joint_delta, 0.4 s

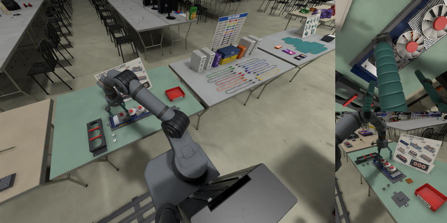R joints 6 -35 58 66 -18 66 11, 631 213 74, -1 0 -100, 0 -100 0, 128. Torso joints 774. Base. Camera 5 135 799, 53 -28 -81, -46 -89 0

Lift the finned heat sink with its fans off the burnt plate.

R503497519502508474509492
